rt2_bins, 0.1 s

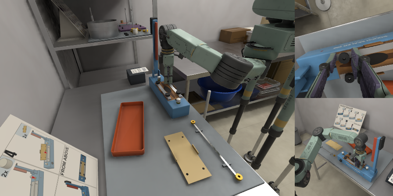R 643 -83 905, 0 0 -100, -3 100 0, 34. Base. Camera 749 674 1281, 2 -84 -55, -100 2 -6

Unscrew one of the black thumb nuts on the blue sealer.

0 128 128 129 127 128 91 182 128 128 128
